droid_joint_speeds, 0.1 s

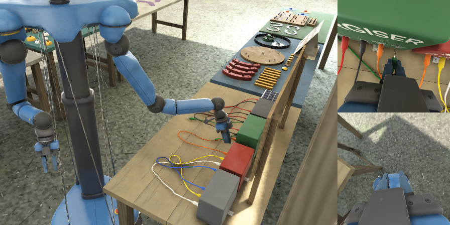R joints -29 -31 139 -12 -88 28, 310 -137 117, 40 0 -91, -1 -100 0, 30. L joints 78 23 74 12 -77 -32, 247 763 62, 27 28 -92, 72 -69 0, 13. Torso joints 773. Base. Camera 1329 99 1079, -79 23 -57, 26 96 4

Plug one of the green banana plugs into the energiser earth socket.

[0.00, 0.00, 0.00, 0.00, 0.00, 0.00, 0.68, 0.00, 0.00, -0.01, 0.00, 0.00, 0.00, 1.00, 0.000, 0.000, 0.000, 0.00]
